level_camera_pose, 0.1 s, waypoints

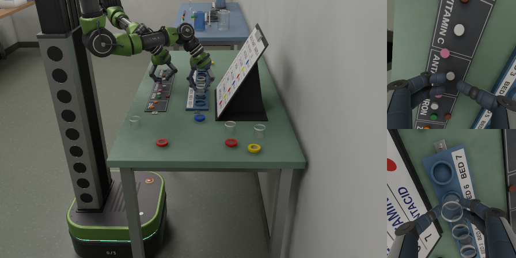R 20 592 1413, 0 100 -1, -97 0 25, 30, tips 0 -25 145, 12 23 146, -12 23 147. L -151 620 1556, 6 100 1, 99 -6 16, 17, tips 0 17 129, 12 -17 130, -12 -17 130. Base. Camera 655, -1 49 87, 100 2 0
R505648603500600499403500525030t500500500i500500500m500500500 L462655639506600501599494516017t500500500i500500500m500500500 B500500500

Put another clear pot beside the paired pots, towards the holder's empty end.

R505648603499600500403499525016t500506498i500495498m500495499 L462655639506600501598494516018t500501501i500501500m500501500
